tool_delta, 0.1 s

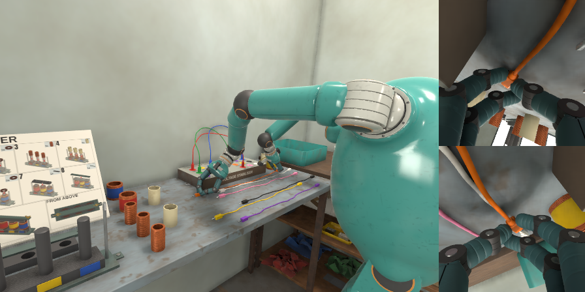R 327 376 1258, 45 73 52, -46 -32 83, 0, tips 0 -8 144, 12 12 146, -12 -3 143. L -54 392 938, -58 72 -38, 77 33 -55, 0, tips 0 7 142, 12 -12 147, -12 4 141. Base. Camera 411, 1 21 98, 100 -5 0

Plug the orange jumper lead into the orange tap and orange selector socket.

R485511482502502502500t500513494i500484493m500494497 L485491481498503498500t500476485i500534480m500514491
